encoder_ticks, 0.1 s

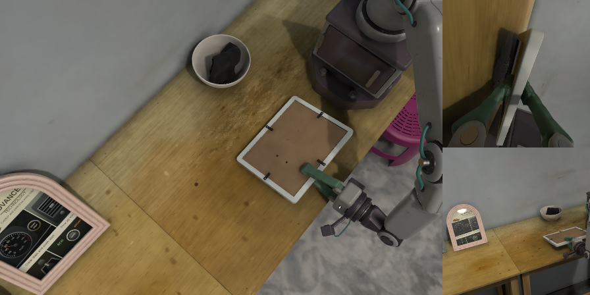R joints -43 94 72 134 -91 80, 314 81 41, 0 -99 -17, 0 -17 99, 4. Camera 606 74 841, -24 -22 -95, -66 75 0
1557,3115,2862,3575,1018,2953,4

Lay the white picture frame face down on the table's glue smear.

1564,3083,2907,3579,1091,2962,33
